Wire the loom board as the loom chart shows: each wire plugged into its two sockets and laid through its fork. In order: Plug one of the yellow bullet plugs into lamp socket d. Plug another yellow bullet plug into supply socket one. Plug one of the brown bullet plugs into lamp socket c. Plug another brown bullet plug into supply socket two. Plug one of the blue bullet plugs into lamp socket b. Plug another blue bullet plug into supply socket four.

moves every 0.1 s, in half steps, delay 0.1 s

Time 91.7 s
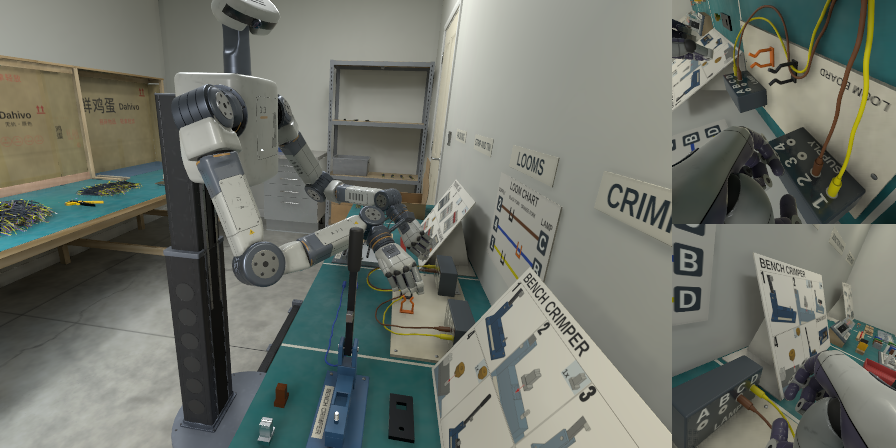C518 R551605444544588481517471406011t518528606i518565607m506543574r490540566l479540559e459582430 L578606516581558501516476596011t518472607i518435608m506456574r490460566l479460559e486572594

R472500543507462505500 L490468504497496503500
R473500541507462505500e471498465 L492474503496492505500
R475502542506462507500e476496462 L493478501493490506500
R475502542506462507500e477494465 L494478500493490508500
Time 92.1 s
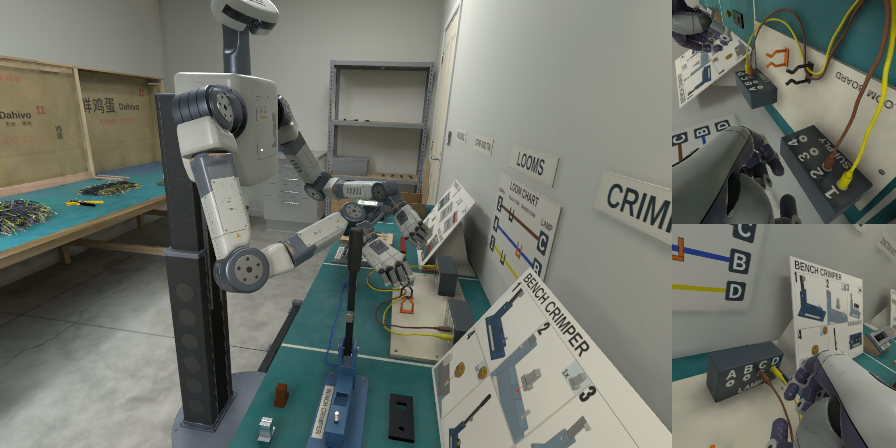C518 R545604453544590497543476413011t518528606i518565607m506543574r490540566l478539560e451583423 L575600517580560503513479597011t518472607i518435608m506456574r490460566l478461560e486572596

R474502543507462505500 L496478500494490509500
R474500543507462505500 L496476500493488508500
R475500542507462505500 L494478498493488508500
R475500542506462507500 L494478498494490509500
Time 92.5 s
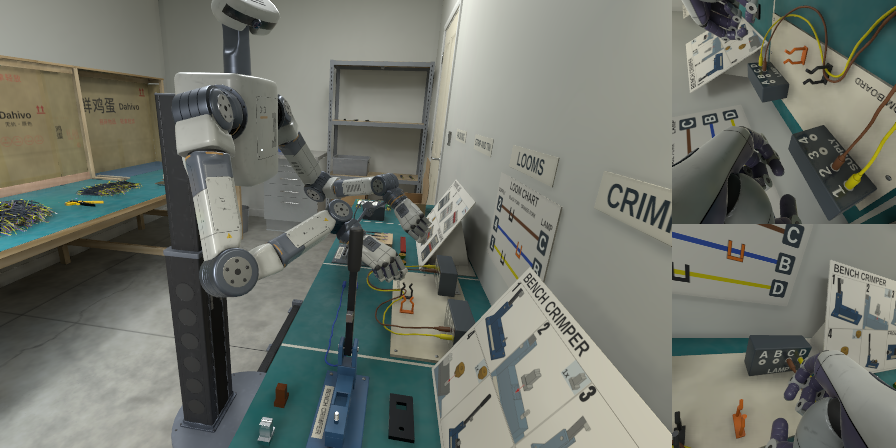C518 R539605463538591513567482428011t518528606i518565607m506543574r490540566l478539560e447582417 L574595517576565505506485599011t518472607i518435608m506456574r490460566l478461560e485573595

R475502542506462507500 L496476499493490506500
R475500542507462505500e497484464 L496478499493490506500
R475500542507460505500 L494478498494490509500
R477502540506460507500 L494474498493490508500
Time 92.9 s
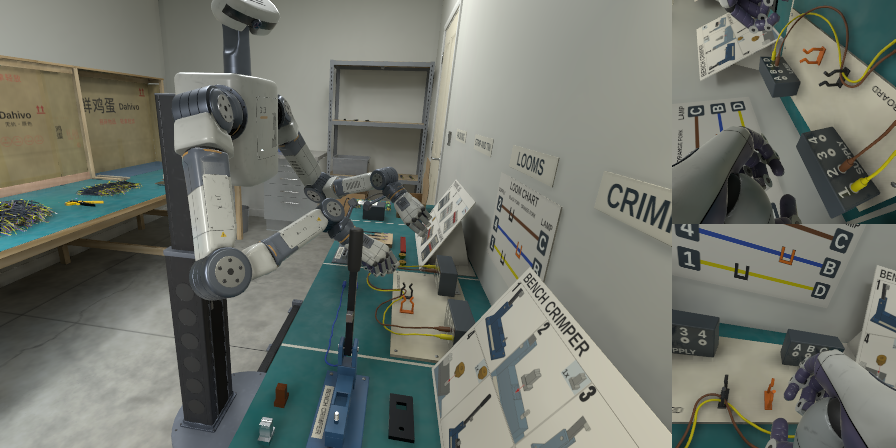C518 R533605473529592526586488450011t518528606i518565607m506543574r490540566l478539560e445579410 L573590517572569508499490599011t518472607i518435608m506456574r490460566l478461560e485573593

R479506537506462507500 L494476498493490508500
R480508535509462506500 L494478498493490508500
R480510533509462506500 L496478499495490507500
R480516535506462507500 L496476499495490507500
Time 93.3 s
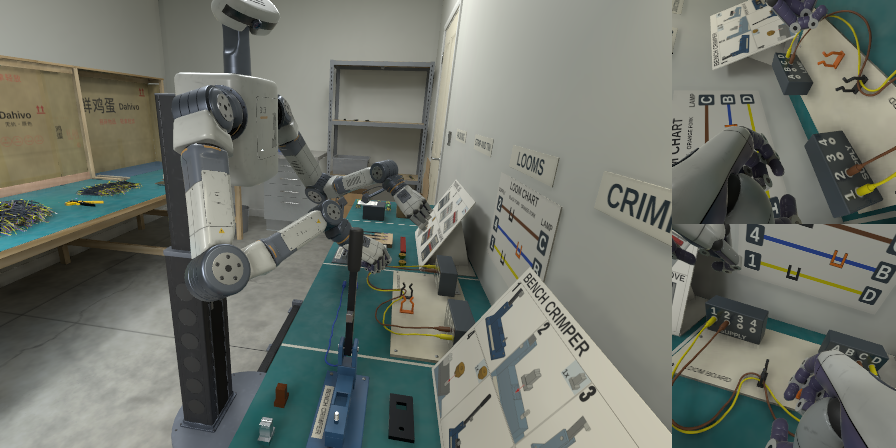C518 R527606482515592537597494476011t518528606i518565607m506543574r490540566l478539560e445576404 L571585516567574509492495600011t518472607i518435608m506456574r490460566l478461560e486574591

R473536547506462507500e513488488 L496478499493490506500
R466556558507464505500e511496500 L496482499493490506500
R469560550507468505500 L496484500496492505500
R474558537505474504500 L496486500496494505500
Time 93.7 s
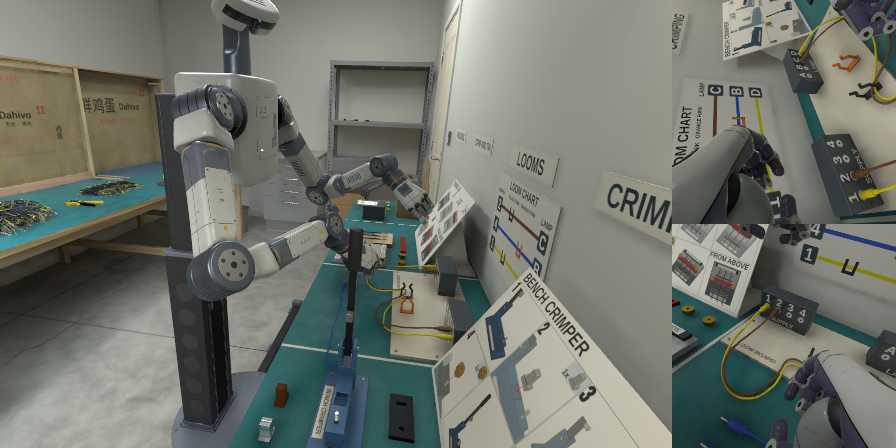C518 R522614491502590543600498500011t518528606i518565607m506543574r490540566l478539560e448573402 L570581516563577510486498599011t518472607i518435608m506456574r490460566l478461560e487574589

R484546524503482503500 L498490499
R490530515502488501500 L501494498499498502500
R494514509502492501500 L500496500499498502500
R499504504
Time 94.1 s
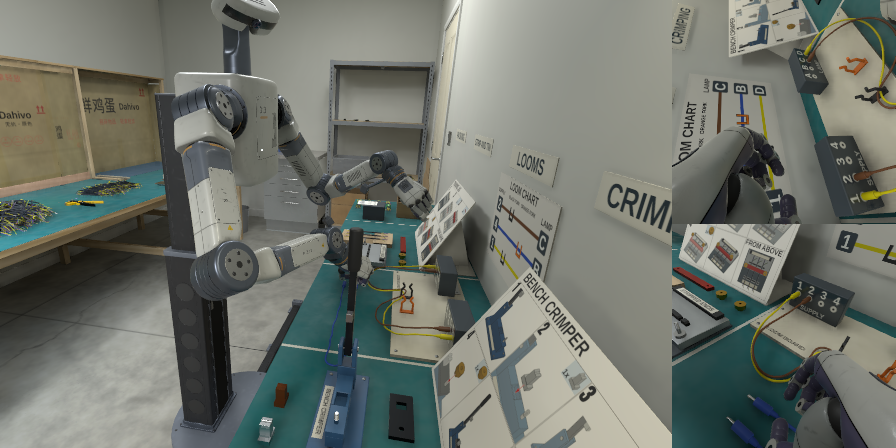C518 R517624497493589545599500516011t518528606i518565607m506543574r490540566l478539560e449574403 L570579516561579511482500598011t518472607i518435608m506456574r490460566l478461560e488574588

hold
hold
R504512510500488500500
R511522522500476500500
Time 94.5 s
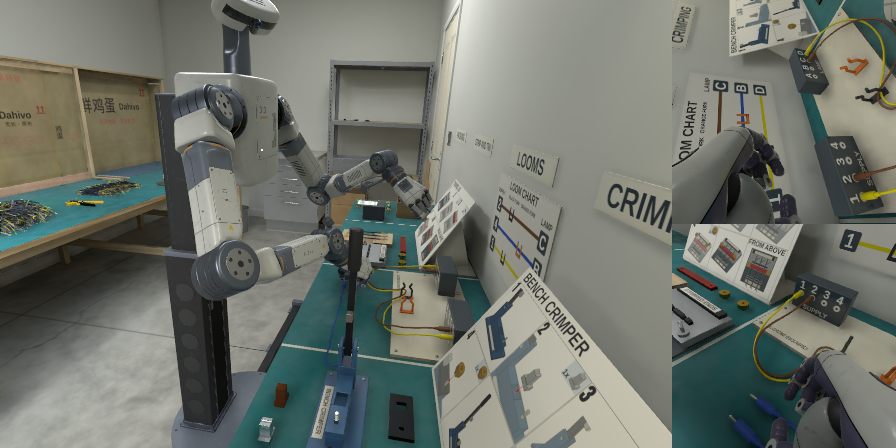C518 R517624498492589545598500518011t518528606i518565607m506543574r490540566l478539560e450574403 L570579516560579511482500598011t518472607i518435608m506456574r490460566l478461560e488574588

R514526525500472500500
R513526522500472500500
R509524514500478500500
R505522509500488500500
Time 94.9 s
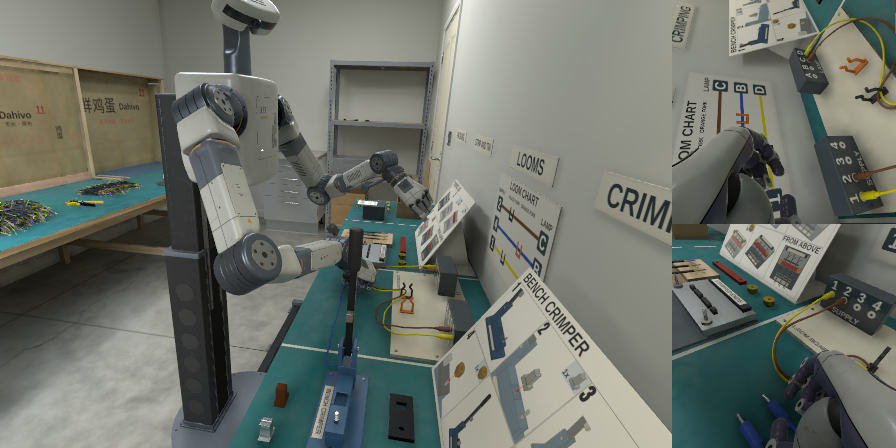C518 R519630503483589542593500537011t518528606i518565607m506543574r490540566l478539560e460571404 L570579516560579511482500598011t518472607i518435608m506456574r490460566l478461560e488574588

R501520503
R499518502t500505500i501496500
R500514500
R500506500i500495500
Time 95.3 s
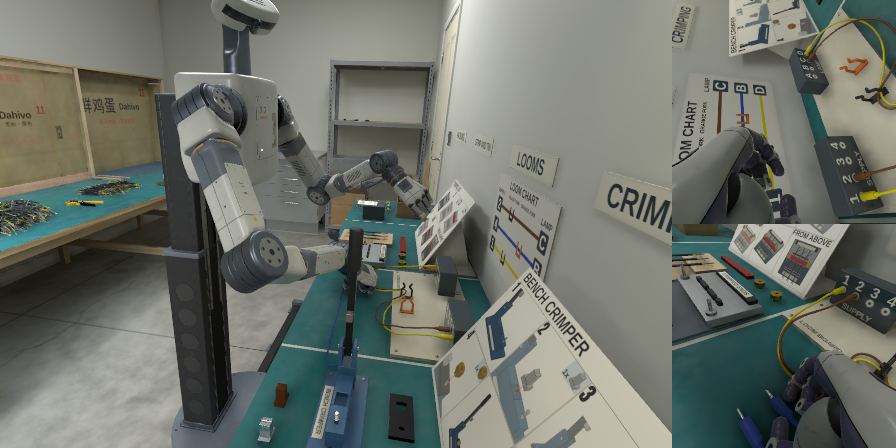C518 R519634503481589541592500540007t518531606i518563607m506543574r490540566l478539560e463570406 L570579516560579511482500598011t518472607i518435608m506456574r490460566l478461560e488574588

R500502500i500496500
Rt500497500i499500500
Rt499499499i500499499m500500499r500500499
Rt500502498i501497498m500500497r500500497l501501498
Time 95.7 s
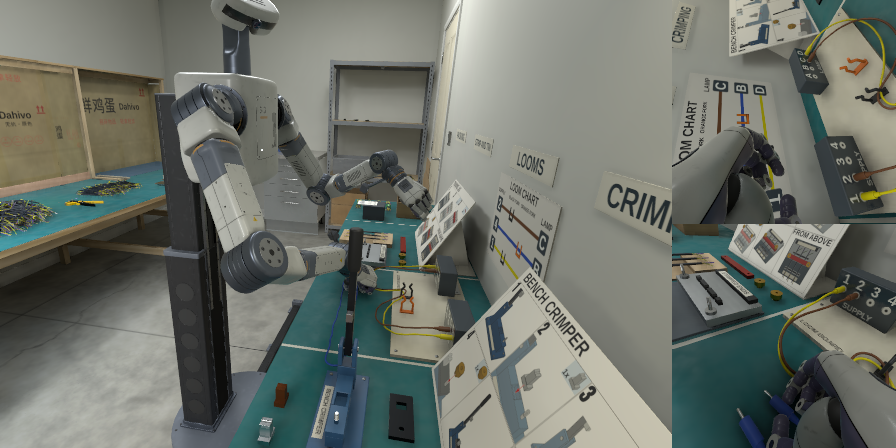C518 R519634503482589542592500540005t518532606i518560607m506543574r490540566l478539560e463570406 L570579516560579511482500598011t518472607i518435608m506456574r490460566l478461560e488574588

Rt500506498i501494498
Rm500500497r500500497l501501497
R500500500t500503500i500497500m500500497r500500497
Rt500501500i500499500m500500497r500500497l500500498
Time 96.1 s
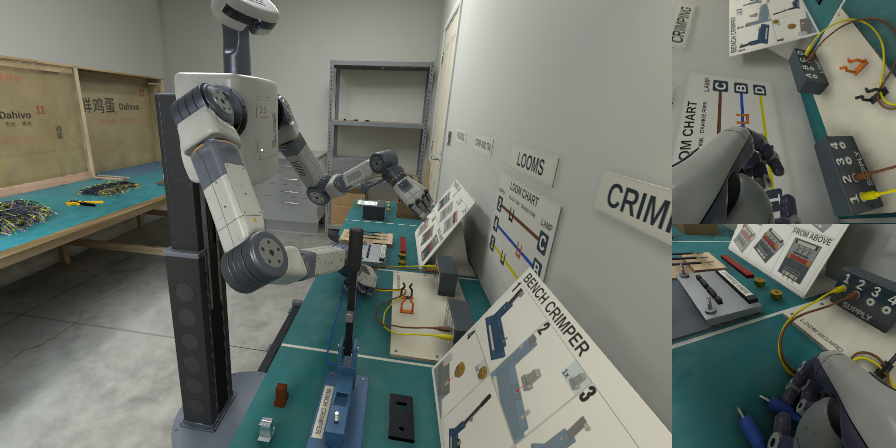C518 R519635503482589542592500540001t518534605i519557607m507543570r490540563l479540557e463570406 L570579516560579511482500598011t518472607i518435608m506456574r490460566l478461560e488574588

Rm500500497r500500497l500500498
Rr500501498l500500498
Rt500502500i500497499m500501499l500501499
R500500500t501505498i501494497m500501499l500501499
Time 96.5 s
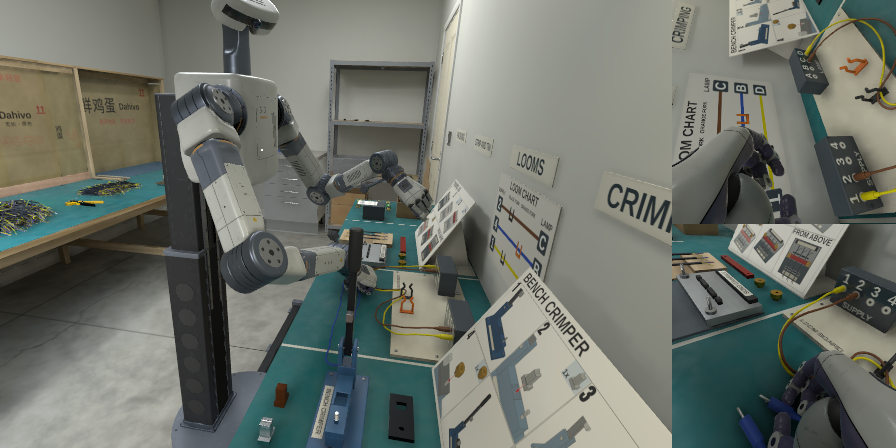C518 R519635503482589542592500540001t518534605i518558607m507543567r490541560l479540554e463570406 L570579516560579511482500598011t518472607i518435608m506456574r490460566l478461560e488574588

R500496500t501510495i502490494m500501499r500501499
R500492500i502490494m500501497r500501498l500501498
R501484498t501505498i501494497r500501498
R504468491503510499500m500500498r500501498l500501498
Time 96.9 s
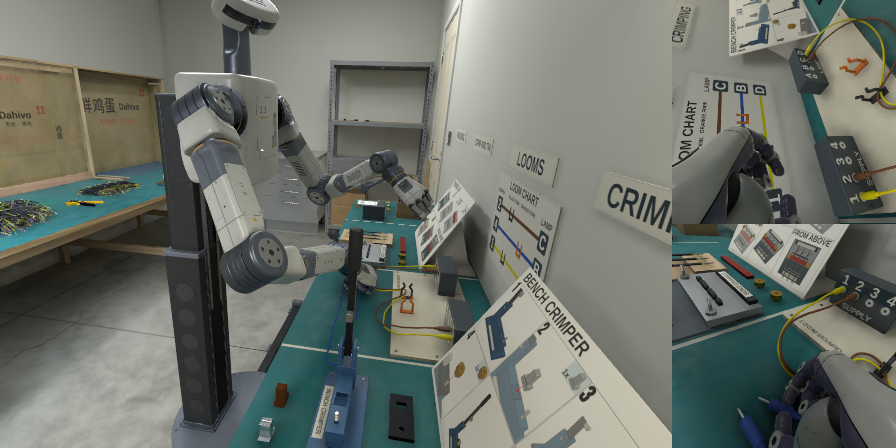C518 R519633503482589541592500540000t517535605i519557607m507545565r490542558l478541553e463570406 L570579516560579511482500598011t518472607i518435608m506456574r490460566l478461560e488574588

R505452483503522497500m500500499e465506484
R504438474504532495500t501507497i501492496m500500499e454510481
R506426470506536496500t502508497i502491496e449510486
R507424466506538496500t502510496i502490495r499500499
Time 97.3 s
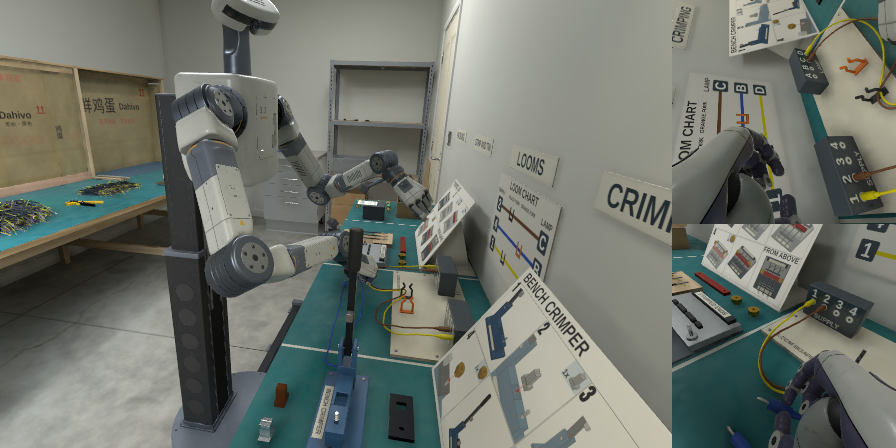C518 R521622499492588546597497523000t517535605i519556607m507545563r490543556l478542551e456571402 L570579516560579511482500598011t518472607i518435608m506456574r490460566l478461560e488574588

R509424462506538496500t502512495i502489493
R510428454505538498500t502513493i502487491 L500502500
R509432450505538498500t503515492i503485490
R508444454506538496500t503516491i503484489
